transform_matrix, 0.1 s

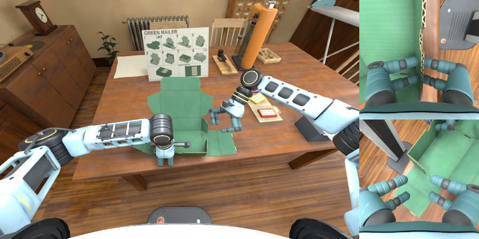R 432 -159 105, -43 45 -78, 80 60 -9, 36, tips 19 -26 111, 19 26 111, -19 26 111, -19 -26 111. L 354 51 23, 6 0 -100, -100 1 -6, 0, tips 19 6 107, 19 -7 107, -19 -7 106, -19 6 106. Base. Head 0 52. Camera 127 -1 558, 62 0 -79, 0 -100 0
right matrix: -0.428 0.797 -0.427 0.432 0.663 0.598 0.450 -0.159 0.614 -0.090 -0.784 0.105; gripper: 0.036; thumb: 0.019 -0.026 0.111; index: 0.019 0.026 0.111; middle: -0.019 0.026 0.111; ring: -0.019 -0.026 0.111
left matrix: -0.012 -0.998 0.055 0.354 -1.000 0.012 -0.002 0.051 0.002 -0.055 -0.998 0.023; gripper: 0.000; thumb: 0.019 0.006 0.107; index: 0.019 -0.007 0.107; middle: -0.019 -0.007 0.106; ring: -0.019 0.006 0.106
base: 0.000 0.000 0.000
head: 0.001 0.902

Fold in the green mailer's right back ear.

right matrix: -0.607 0.693 -0.389 0.432 0.587 0.721 0.368 -0.147 0.536 -0.005 -0.844 0.100; gripper: 0.038; thumb: 0.019 -0.027 0.111; index: 0.019 0.027 0.111; middle: -0.019 0.027 0.111; ring: -0.019 -0.027 0.111
left matrix: -0.013 -0.999 0.043 0.353 -1.000 0.013 -0.001 0.051 0.000 -0.043 -0.999 0.016; thumb: 0.019 -0.006 0.097; index: 0.019 0.011 0.091; middle: -0.019 0.010 0.092; ring: -0.019 -0.011 0.090
